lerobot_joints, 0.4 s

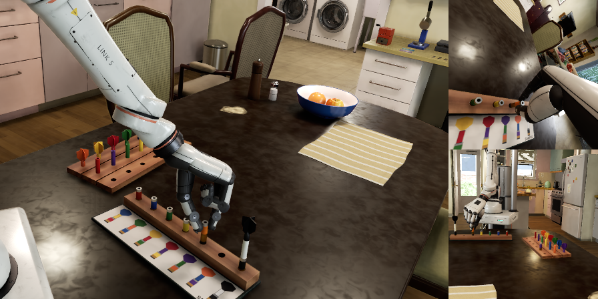R joints -15 5 139 -91 31 85, 522 19 87, -2 -26 -96, 99 -17 3, 2, tips 21 49 176, 23 79 178, 9 64 89, -14 60 80, -31 60 73. Torso joints 460. Camera 102 -638 659, 50 74 -45, 85 -51 11
{"j1.pos": -14.9, "j2.pos": 5.0, "j3.pos": 138.9, "j4.pos": -90.6, "j5.pos": 31.3, "j6.pos": 85.5, "grip.pos": 1, "thumb_x.pos": 21.5, "thumb_y.pos": 48.8, "thumb_z.pos": 176.3, "index_x.pos": 22.8, "index_y.pos": 79.4, "index_z.pos": 178.3, "middle_x.pos": 9.2, "middle_y.pos": 64.0, "middle_z.pos": 89.2, "ring_x.pos": -14.2, "ring_y.pos": 60.0, "ring_z.pos": 79.8, "little_x.pos": -31.0, "little_y.pos": 59.5, "little_z.pos": 72.5, "t1.pos": 460.4}

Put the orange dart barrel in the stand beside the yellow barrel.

{"j1.pos": -14.9, "j2.pos": 6.2, "j3.pos": 139.0, "j4.pos": -93.2, "j5.pos": 31.1, "j6.pos": 88.5, "grip.pos": 0, "thumb_x.pos": 22.0, "thumb_y.pos": 56.0, "thumb_z.pos": 174.2, "index_x.pos": 23.7, "index_y.pos": 72.7, "index_z.pos": 176.2, "middle_x.pos": 9.2, "middle_y.pos": 63.9, "middle_z.pos": 88.9, "ring_x.pos": -14.3, "ring_y.pos": 60.4, "ring_z.pos": 79.4, "little_x.pos": -30.1, "little_y.pos": 58.9, "little_z.pos": 72.9, "t1.pos": 460.4}
